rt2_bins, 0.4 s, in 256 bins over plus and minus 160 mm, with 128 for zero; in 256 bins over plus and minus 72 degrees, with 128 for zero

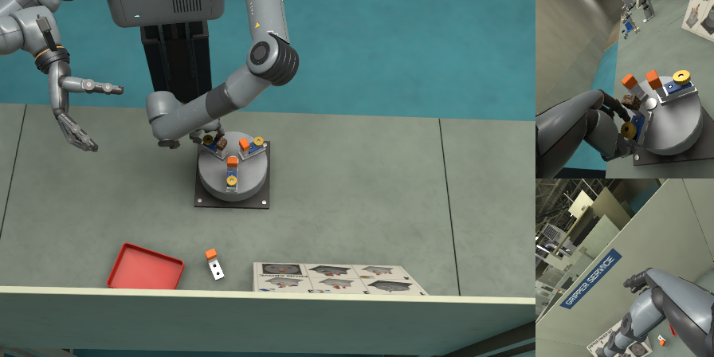R 517 -138 628, 47 85 -22, 81 -52 -28, 96, tips 17 -13 122, 29 106 123, 6 107 125, -18 107 121. L 338 60 149, 0 0 -100, 18 -98 0, 19, tips 16 -22 124, 26 -71 125, 6 -44 73, -13 -40 66. Camera 1108 42 1641, -38 10 -92, 15 99 5

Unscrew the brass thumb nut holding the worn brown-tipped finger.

0 128 128 128 128 128 128 0 128 128 128 128 128 128 128 128 128 128 128 128 128 128 128 128 128 128 222 129 124 128 128 133 128 128 128 128 128 128 128
